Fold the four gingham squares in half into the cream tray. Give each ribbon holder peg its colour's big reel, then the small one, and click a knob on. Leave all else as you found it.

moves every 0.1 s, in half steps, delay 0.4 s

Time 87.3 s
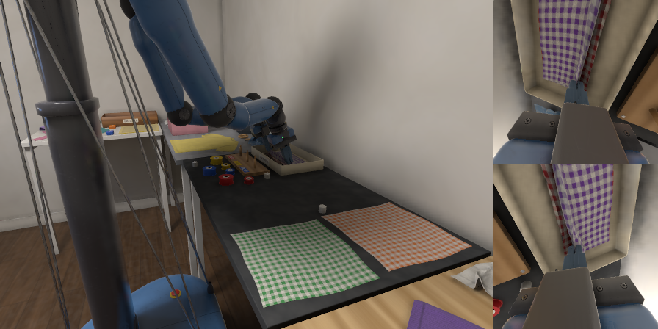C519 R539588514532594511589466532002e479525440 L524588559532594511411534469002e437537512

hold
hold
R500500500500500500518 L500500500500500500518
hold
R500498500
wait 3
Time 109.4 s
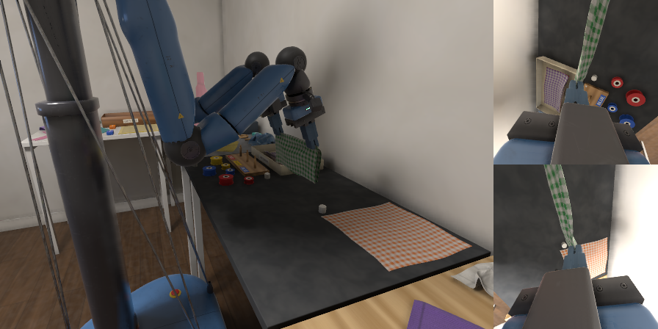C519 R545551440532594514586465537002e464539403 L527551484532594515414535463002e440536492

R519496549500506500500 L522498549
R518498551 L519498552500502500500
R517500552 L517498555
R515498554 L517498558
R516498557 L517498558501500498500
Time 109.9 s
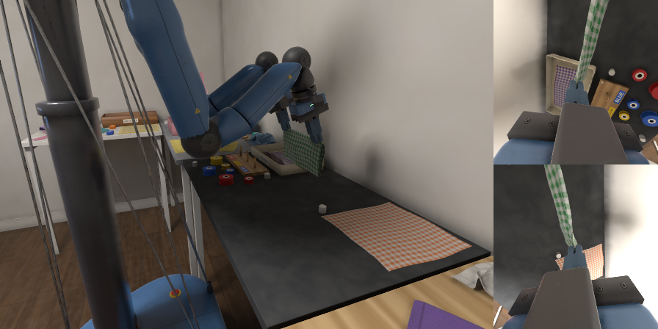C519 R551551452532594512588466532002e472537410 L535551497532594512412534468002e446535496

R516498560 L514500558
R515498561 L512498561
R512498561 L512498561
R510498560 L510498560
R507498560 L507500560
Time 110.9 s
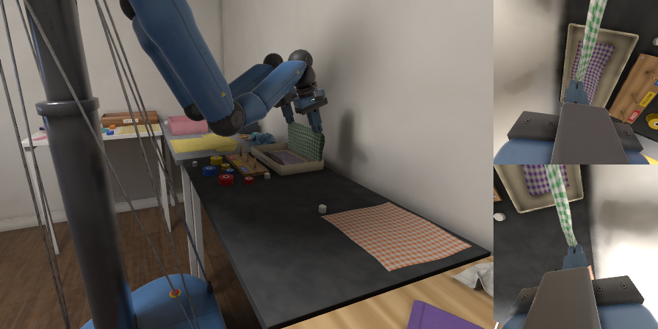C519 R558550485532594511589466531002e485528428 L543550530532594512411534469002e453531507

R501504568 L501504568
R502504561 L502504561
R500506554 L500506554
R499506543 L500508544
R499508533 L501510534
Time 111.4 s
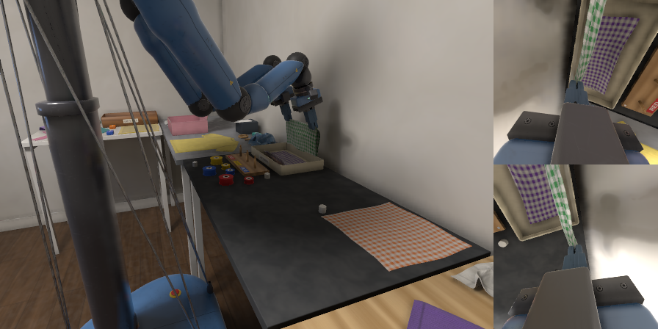C519 R559551504532594511589466531002e489520440 L543551550532594511411534469002e456529515

R501516524 L500516526
R502524520 L499522520
R500528516 L499526514
R500528510 L500530510
R499524504 L499526507
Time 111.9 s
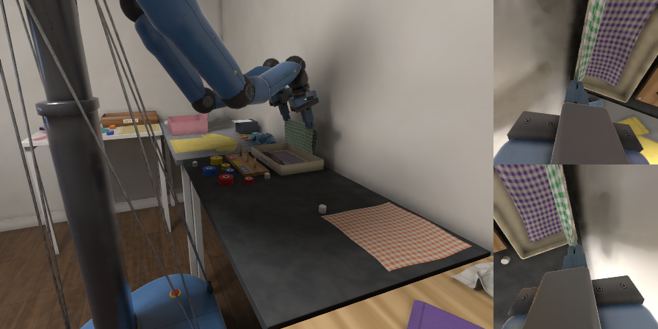C519 R559554517532594511589466531002e491513448 L544554562532594512411534469002e458527521

R500518503 L500518503
R500510500 L500508500
hold
hold
hold
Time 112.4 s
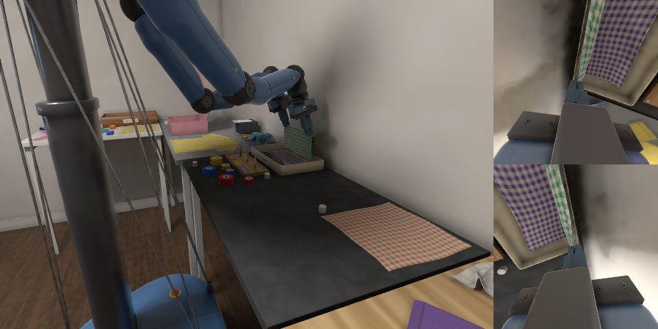C519 R560561520532594512589466531002e492511450 L544561566532594512411534469002e457527522

hold
hold
L499498502
hold
hold
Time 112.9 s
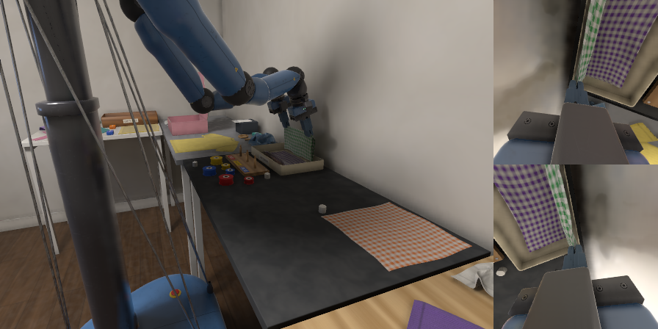C519 R560562520532594512589466531002e492511450 L544562566532594512411534469002e457527522

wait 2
R498500499
R496504499 L496504499
R493508496 L491508498
R488512495 L488512495
R487514494 L485516496
R484516494 L484518494
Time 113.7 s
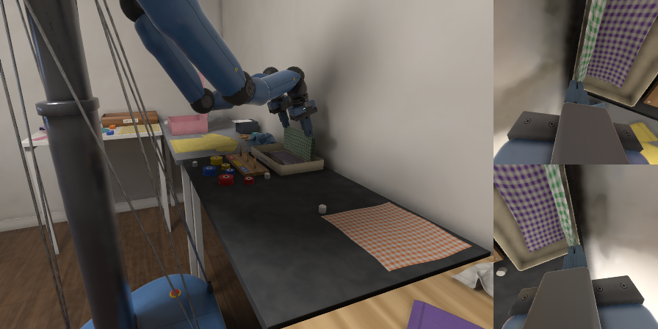C519 R560562520532594512589466531002e492511450 L544562566532594512411534469002e457527522

R482520493 L482518493
R482520493 L482518493
R482520493 L481520495
R481520492 L481520495
R479518494 L482518493
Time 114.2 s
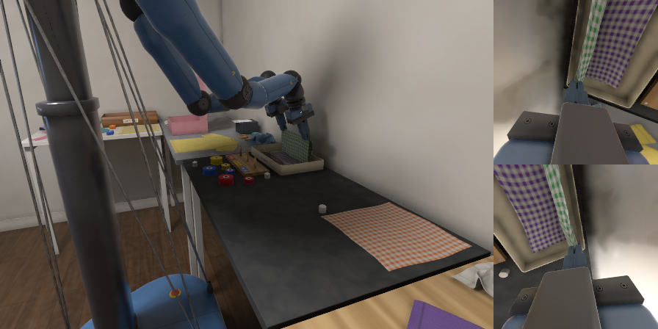C519 R556566519532594512589466531002e489514449 L540566565532594512411534469002e453529520

R481520492 L481518492
R482518493 L479520494
R482518493 L479520494
R482518493 L481518495
R481518492 L481518495
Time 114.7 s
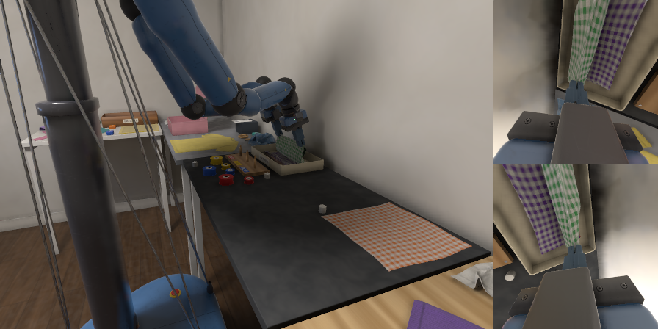C519 R551572517532594512589466531002e485518446 L535571563532594512411534469002e448532518

R479518494 L482518493
R481518492 L481518492
R481520492 L479518494
R481518492 L479518494
R481518492 L479518494
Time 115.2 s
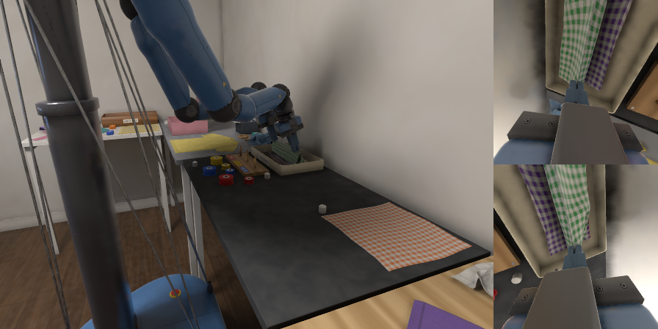C519 R546577516532594512589466531002e482522443 L530577561532594512411535469002e442535515

R479518494 L481518492
R479518494 L481518492
R481516492 L481516495
R484514494 L482514493
R487512494 L487510494
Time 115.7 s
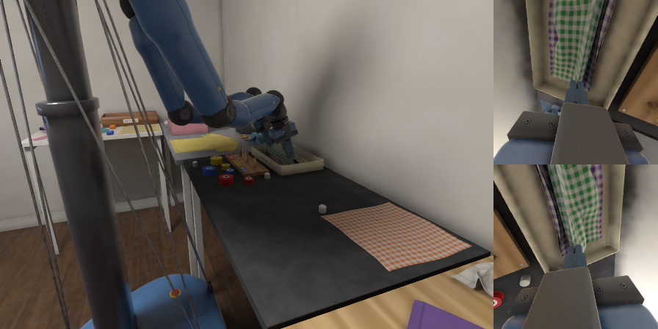C519 R541582514532594512589466531002e478525440 L524582559533594512411535469002e437537512

R488510495 L490508497
hold
hold
L500500500
hold
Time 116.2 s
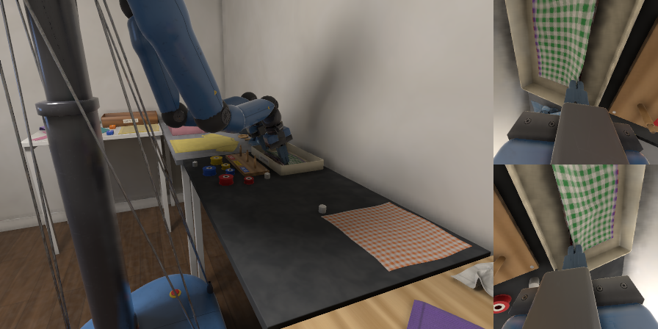C519 R536587512532594512589466531002e475528437 L520586557532594512411535469002e432538510

R500500500500500500518 L500500500500500500518
hold
hold
hold
hold
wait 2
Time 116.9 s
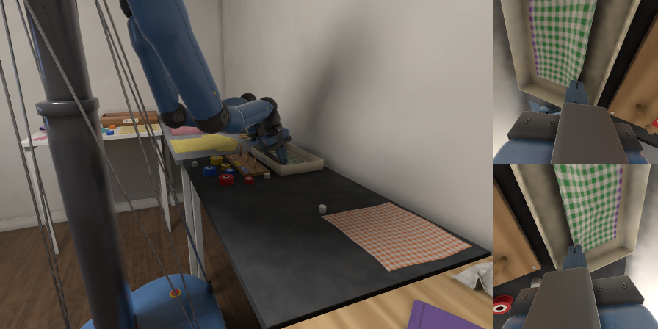C519 R535587512532594512589466531003e475528437 L519587557532594512411534469003e432538509

R498498499 L498500499
hold
R497498497 L496498499
R494498498 L494496498
R491496498 L493496496
R493494496 L493496496
R493492496 L491492498
R491490498 L490488497
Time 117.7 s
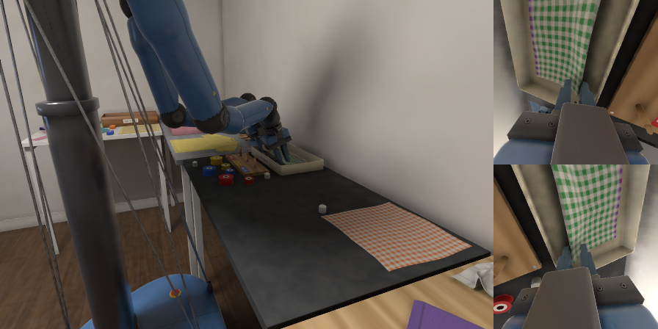C519 R535587512532594512589466531020e474528436 L519587557532594512411534469020e431538509

R490482497 L490482497
R491476495 L490474497
R493466496 L491468495
R493462496 L495462496
R499460494499500504500 L499460494499500504500
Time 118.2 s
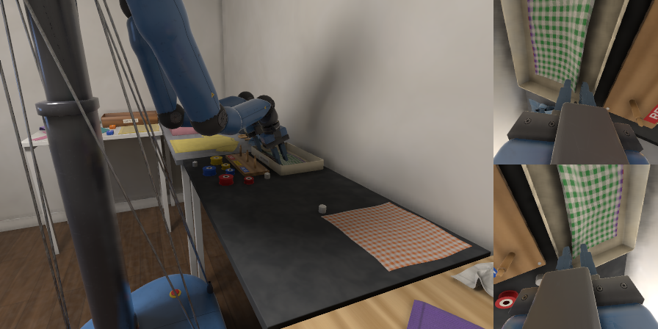C519 R533585511532594512589466531020e473529435 L516585556532594512411534469020e429539508

R504462493496500507500 L504462493496500507500
R505478494 L505478497
R504494498 L503494500
R500500500
L498498499
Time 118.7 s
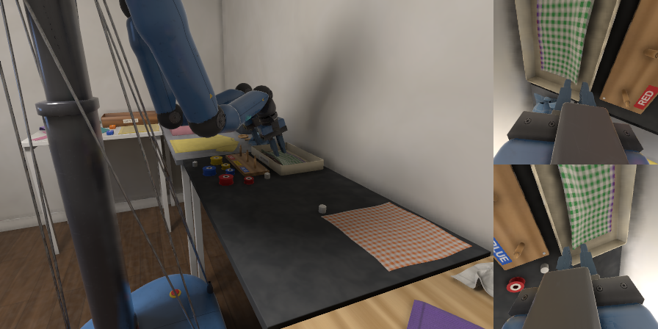C519 R531576510531594512589467531020e472530434 L515576555531594512411533469020e429539508

hold
hold
B500497499
B501487494
B502472487
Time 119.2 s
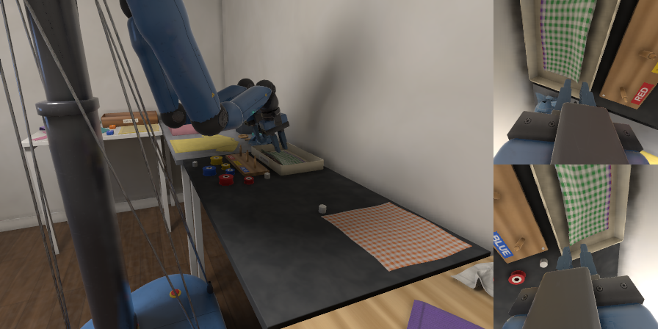C519 R531573509529595510590469532020e473529435 L515573555529595510410531468020e432538509

B503459481
B503449477
B503443474
L501498496 B503442473
B503446475
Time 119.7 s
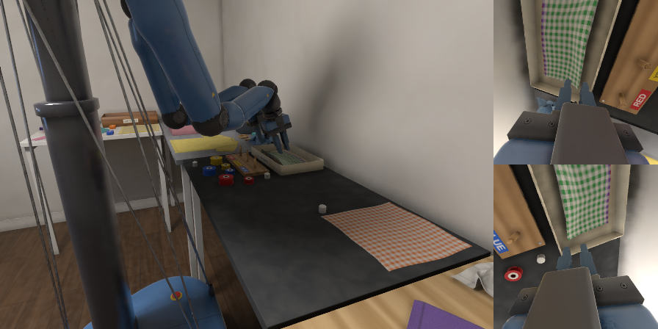C519 R534573503530595509590469530020e476529429 L519574549530595509410531470020e435538504

R496498505 B502452478
B502462482
B501474487
B501488494
hold
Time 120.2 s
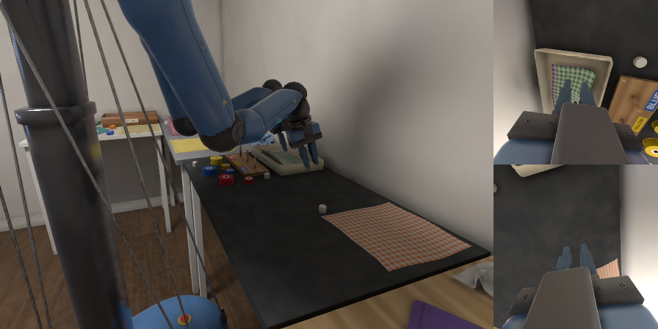C519 R552573460530595507593469521020e485529394 L541573507530595507407531479020e452538473

hold
hold
hold
hold
hold
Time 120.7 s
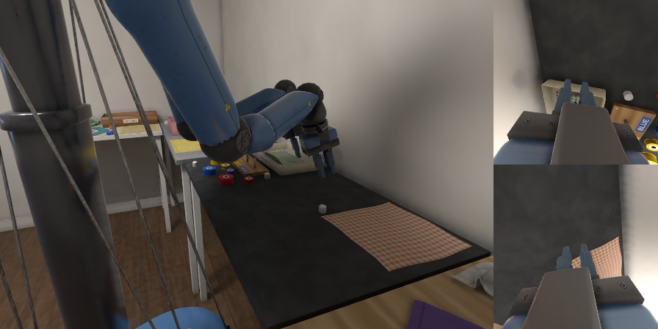C519 R557573443531595506593469517020e488529380 L548573490531595506407531483020e458538459

hold
hold
hold
R510500485499498502500 L507500485499498502500
R522500467499498504504 L514500465499498504504
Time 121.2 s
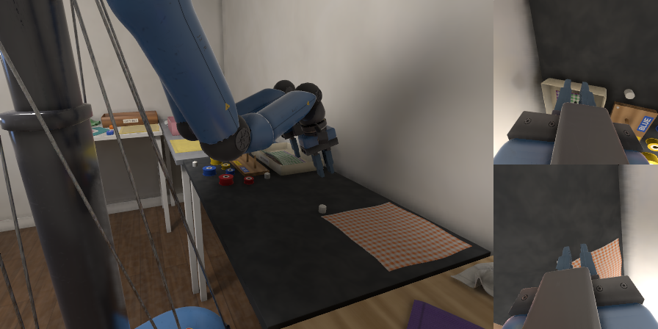C519 R557573444531595506593469517020e488529380 L548573491531595506407531483020e458538460

R532500451499496507500 L522498448499496507500
R539500439499496507507 L528500435499496507507
R545500433498496509500 L530502429498494509500
R544500430498494509504 L531500427498494509510
R544500430498494509500 L531500427495494509500
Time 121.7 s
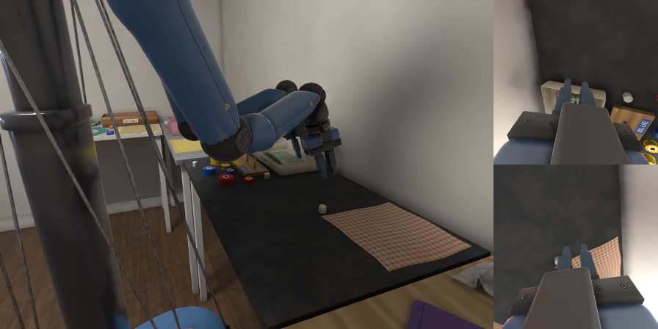C519 R559573441529596505594470518020e489529379 L549573488529595505406530482020e459538459

R541502431496494507503 L530502429495494509513
R540502432495494509500 L529502430498494509500
R539502434497494510503 L529502430498494509503
R536500437498494509500 L529502433497494510500
R535500438498494509503 L526502436495494509503
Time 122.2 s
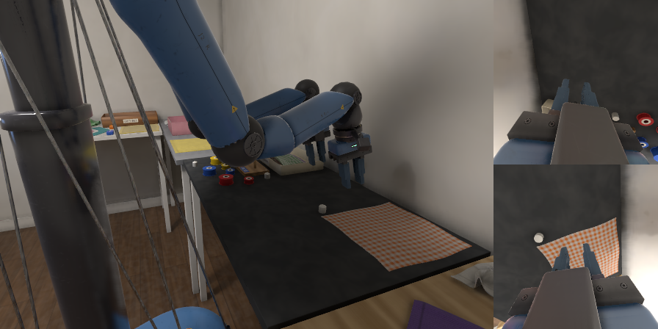C519 R571574422521598505595479523029e495529372 L558574469521598505405521476030e468536456

R532502439497494510500 L525502438496494507500
R531502440495494509500 L527502439498496509500
R528504443496496507500 L525502441496496507500
R527506445498498506500 L524506442496498507500
R524510445498498506500 L524510445498500506500
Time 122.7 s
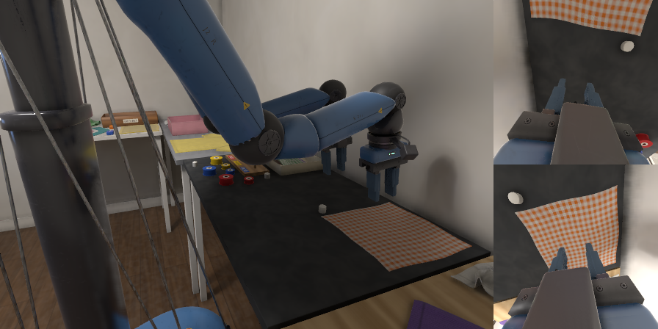C519 R581574404511599504595488530038e503526367 L566574449511599504405512470039e480531451

R525514448499500504500 L525514448496500505500
R522518451499500504500 L522516451496500505500
R517516457497500503500 L519516458499500504500
R514512467497500503500 L514512467
R509510476 L511508478499500502500
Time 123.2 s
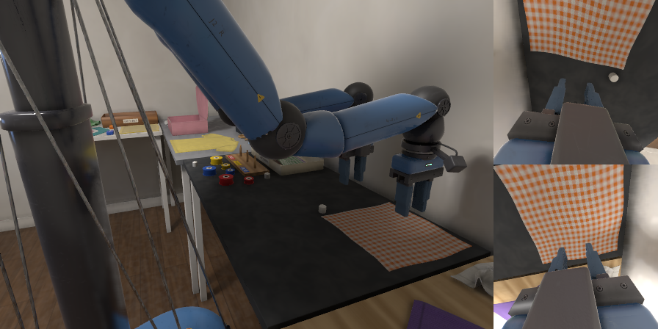C519 R589576388504600502594496534038e511522363 L573576433504600502406504467039e492524444

R505504488499500502500 L505504488
hold
hold
L499500502
hold
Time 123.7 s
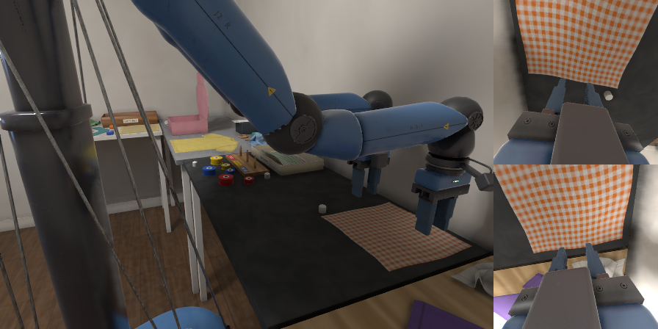C519 R594580377500600501594500534038e516520359 L577580423500600501406500467039e499517440

hold
L501500498
hold
hold
hold
R500512500 L500512500
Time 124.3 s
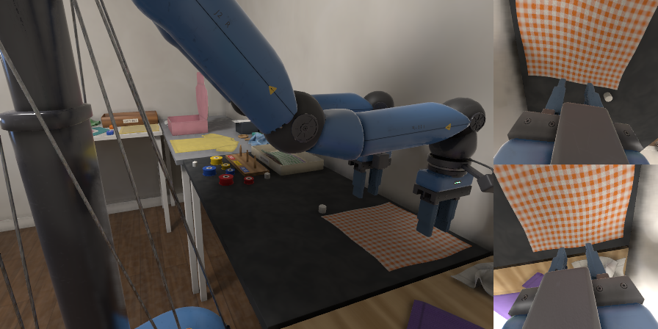C519 R594581377500600500594500534038e516519359 L578581422500600500406500467039e500517439

R500524500 L500526500
R500536500 L500536500
R500542500 L501540498
R500538500 L501538498
R500530500 L500532500
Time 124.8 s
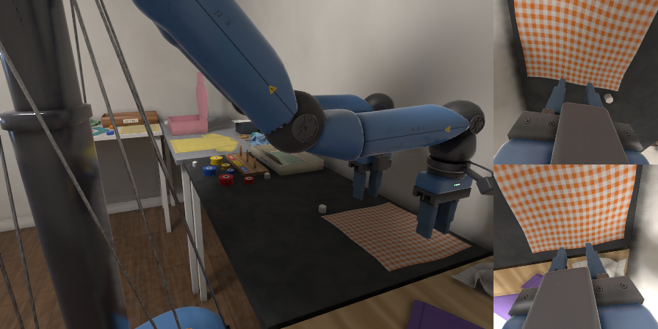C519 R594583377499600500594501534038e517519359 L578583422500600500406500467039e500517439

R500522500 L497522500
R500514500 L498514499
R498508499 L500508500
R498506499 L500504500
L500506500
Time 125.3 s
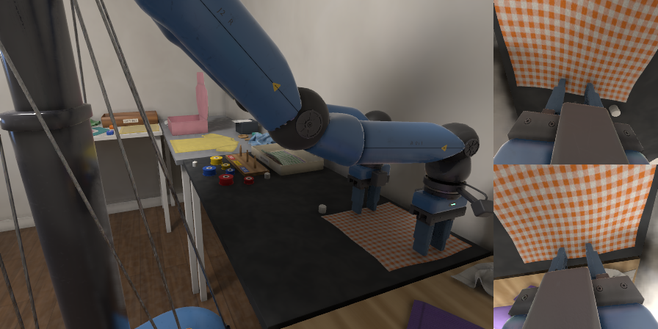C519 R594593377499600500594501534038e518518360 L578593422500600500406500467039e502514439

R500504500
hold
hold
R500504500500500500495 L500506500500500500494
hold
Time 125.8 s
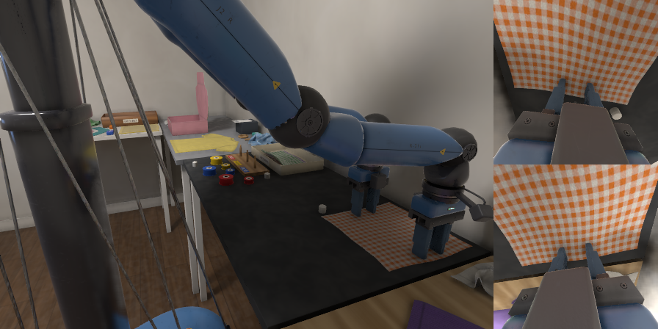C519 R594594377500600500594500534038e518517360 L578594422500600500406500467039e503514439

hold
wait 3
R500504500500500500494 L500506500500500500494
hold
hold
hold
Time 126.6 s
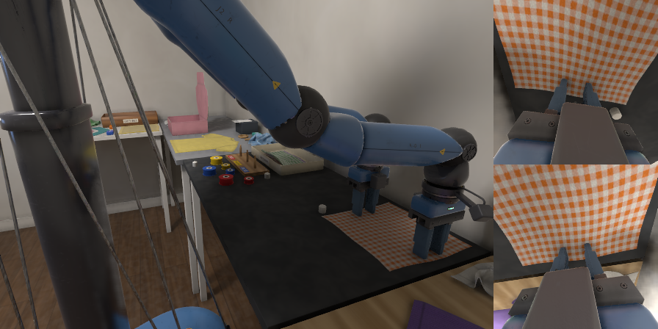C519 R594594377500600500594500534034e518517360 L578594422500600500406500467033e503513438

R500504500502500501494 L500506500500500500494
hold
R500504500500500500500
hold
R500504500500500500494 L499506502500500500493
hold
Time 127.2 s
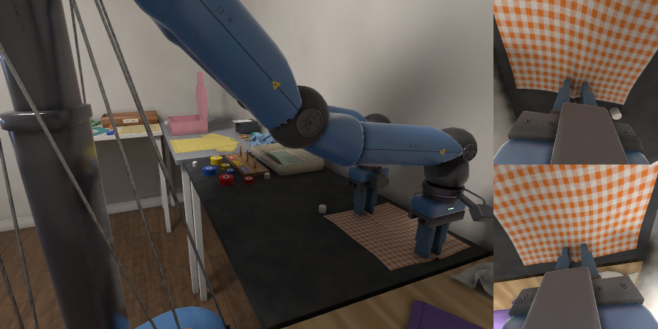C519 R594594377500600500594500534022e518517360 L578594422500600501406500467023e503513438

hold
hold
R500504500500500500494 L500506500500500500494
hold
hold
hold
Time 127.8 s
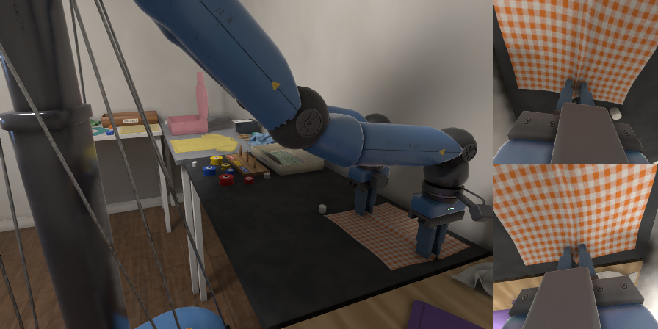C519 R594594377500600500594500534017e518518360 L578594422500600500406500467016e503514438

R502504501500500500497 L500506503500500500497
R502502501500500500497 L500506503500500500504
R500502500502500501497
hold
L500506500500500500490
hold
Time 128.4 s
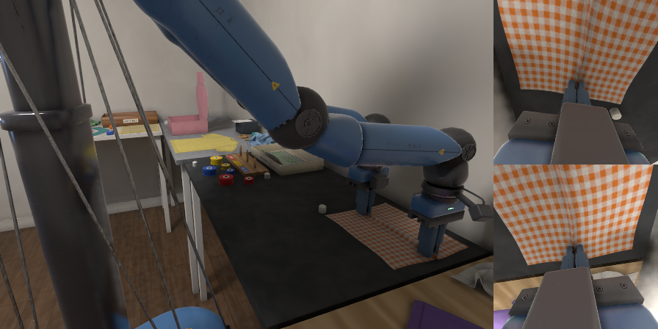C519 R594594377500600500594500533006e518518360 L578594422500600500406500467005e503514438

hold
L499506502
hold
hold
hold
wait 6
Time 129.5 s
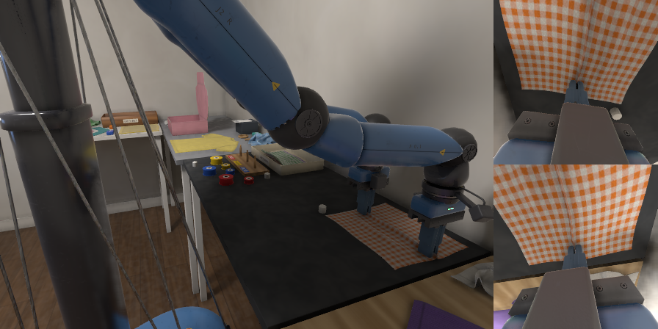C519 R594594377500600500594500533002e518518360 L578594422500600500406500467002e503514439

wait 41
R502498501 L499500502
R502490501500500497500 L499492502
R503480500 L500482500500500497500
R500474500501500498500 L500474500501500496500
R498470499503500497500 L497470500
R498468499501500496500 L497466500503500497500
R498466499501500496500 L500466500501500496500
R500464500501500496500 L500466500501500496500
R500464500502500494500 L500464500502500494500
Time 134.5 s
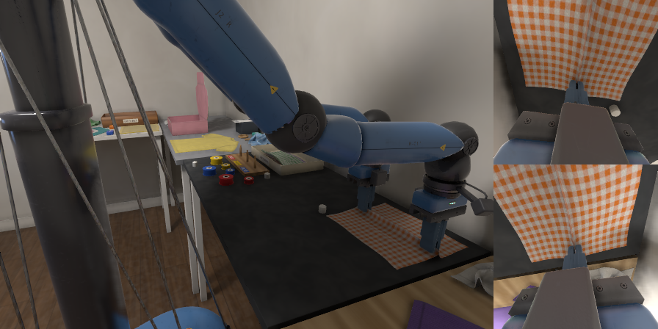C519 R594590377501600501594499533002e517519359 L578591422502600501406502467002e500516439

R500462500504500493500 L499464502504500493500
R498462499502500491500 L499462502505500491500
R500460500503500490500 L500460500505500488500
R500458500505500488500 L500458500505500488500
R500458500503500490500 L500456500503500490500
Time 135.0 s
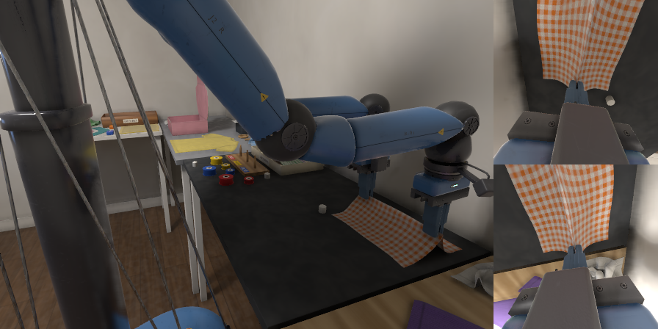C519 R594581377506600502594493533002e512522358 L578581422506600502406507467002e496520439

R500456500503500490500 L497458500503500490500
R499456502505500488500 L499456502505500488500
R498454506505500488500 L498454506505500488500
R495452512505500488500 L495454512506500489500
R493454515505500488500 L496454515505500488500
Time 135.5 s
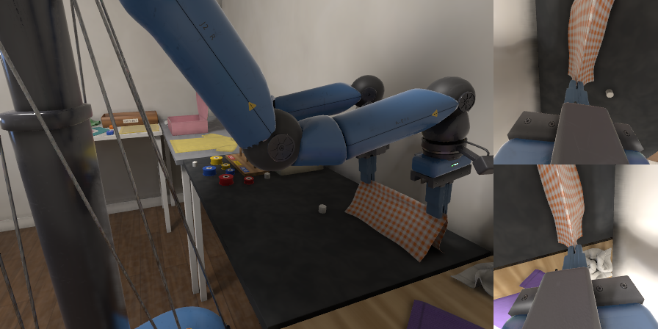C519 R594569377516599506593483533002e508526357 L578569422516598505407517467002e492523439

R493458515503500490500 L494456516505500488500
R497464513502500491500 L496464515505500491500
R498474509502500494500 L495474509502500494500
R499488504 L498488506
hold
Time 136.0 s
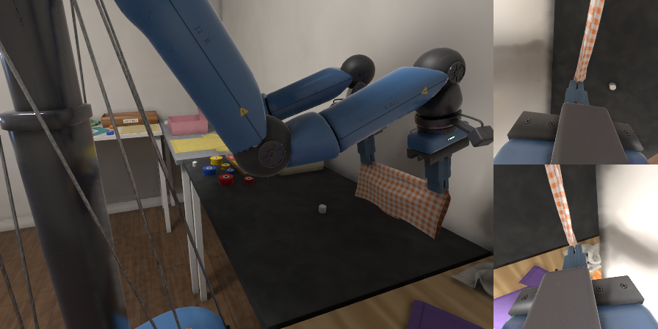C519 R593557379527596510590471532002e504528357 L577557424527596509410529468002e488526439

R500498500 L500500500
R500498500
hold
hold
hold
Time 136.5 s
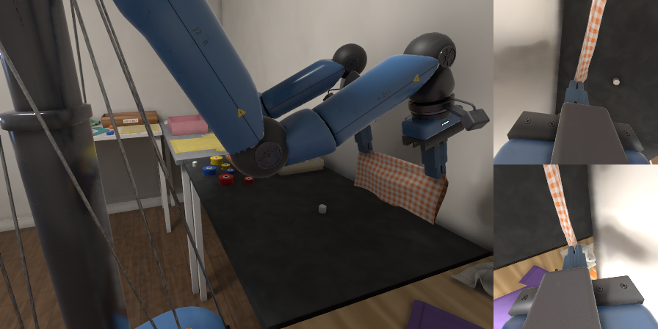C519 R593551381532594512589466531002e503528357 L576551426532594511411534469002e486527440

hold
B500501500
B499508504
B498520509
R498498506498500499500 B497532514
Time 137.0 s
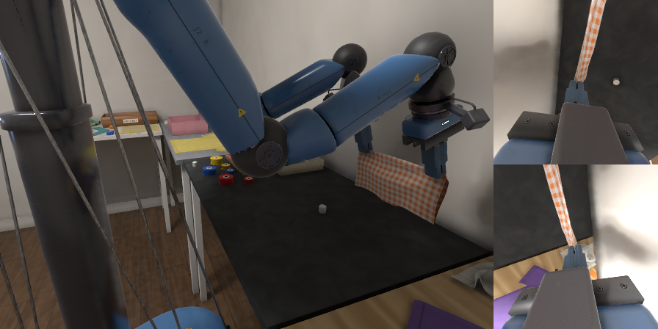C519 R593551381532594512589466531002e503528357 L576551426532594511411534469002e486527440

B496542519
B495549523
B494553524
B494554524
B494551523
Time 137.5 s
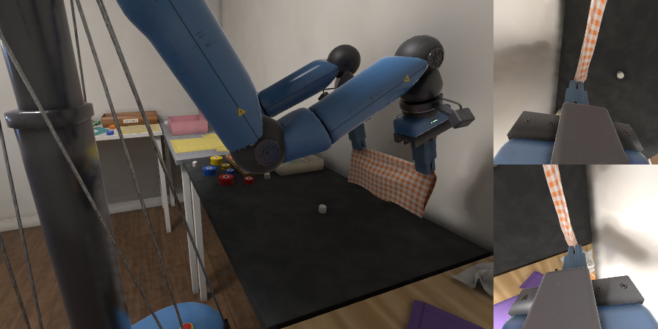C519 R591551391531594513588466533002e502528366 L574551436532594513412534467002e483527448

B495545521
B496537517
B498528513
B499517508
hold
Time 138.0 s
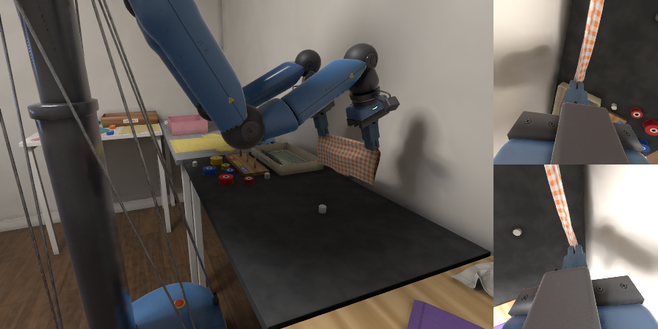C519 R581551436530594515584466542002e495528401 L560551478531594515415534459002e469527481

hold
hold
hold
hold
hold
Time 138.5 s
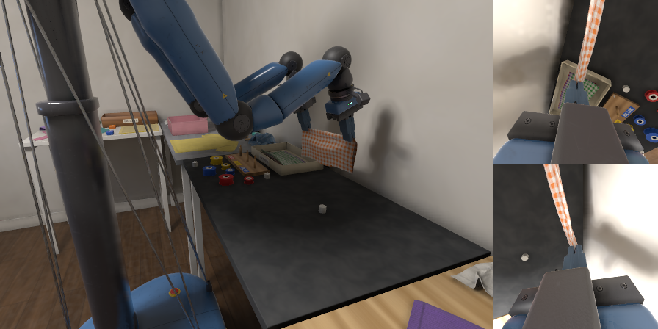C519 R576551456530594516582466545002e491528417 L552551497530594515417534455002e461527496

hold
hold
hold
hold
hold
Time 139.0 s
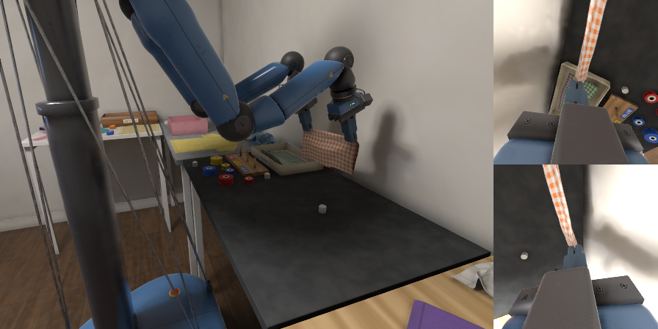C519 R576551454530594516583466545002e492528416 L553551496530594516417534455002e462527495

hold
R497498503
R495498509500502500500 L498498512500502500500
R492498519500504500500 L498498524
R487498531500504500500 L498498537500504500500
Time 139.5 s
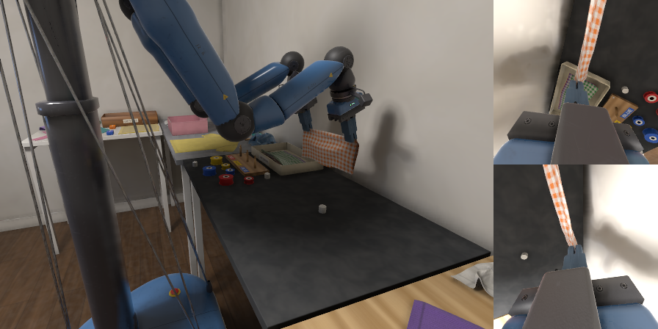C519 R576551454530594516583466545002e492528416 L553551496530594516417534455002e462527495

R484498541500506500500 L498496547500506500500
R481498549500508500500 L496496556500508500500
R481496552500508500500 L496498559501508498500
R482498553500508500500 L496498559501508498500
R482498553500508500500 L494498557500506500500
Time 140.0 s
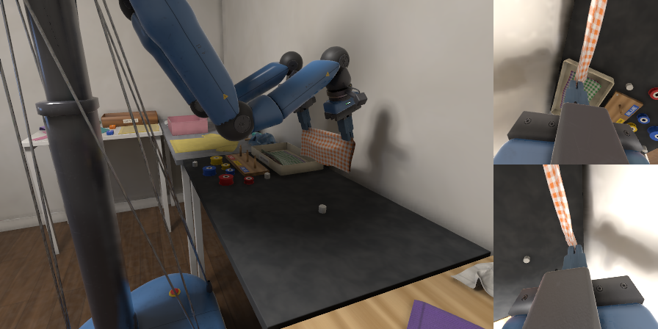C519 R574551458530594516584466543002e491528418 L552551501530594515416534457002e461527497

R484498551501508498500 L494498557500506500500
R485500553501508498500 L496498559500508500500
R487500554500506500500 L496498559500508500500
R487498557500506500500 L495498560501506498500
R489498561 L493500562
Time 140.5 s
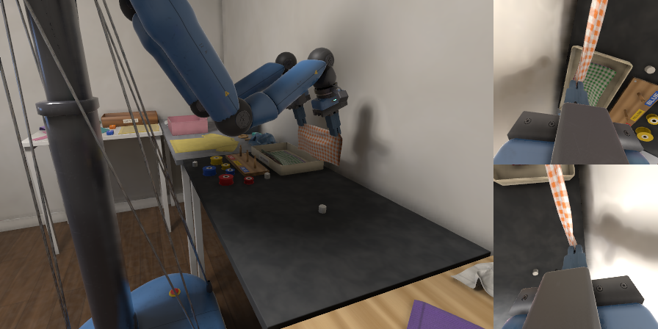C519 R569550473531594513587466537002e490527425 L551550517531594513414534463002e460528504

R489500564 L492502566
R490502566 L491502568502500501500
R491502568 L490502569
R491502568 L490502569
R490504566 L490504566
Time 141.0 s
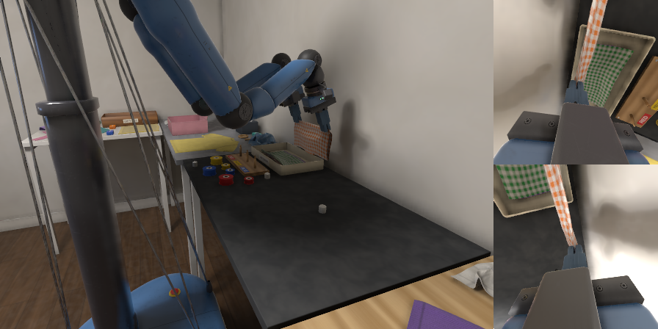C519 R566550489532594511589466531002e490523433 L550550534533594511412535468002e459527511

R492504561 L490506559
R494506552 L494504552
R495506540 L494506542
R499508530 L497510532
R500516526 L499516523
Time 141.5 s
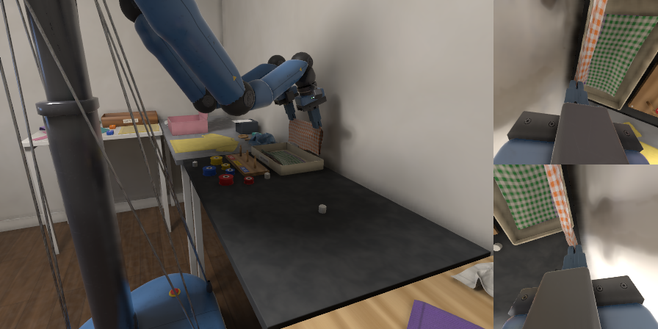C519 R563551508532594511589466531002e492516444 L548551553532594511411534469002e460526519

R499524520 L499522520
R501528514 L500528516
R504528511 L501528511
R502524507 L502524507
R500518503 L503518503
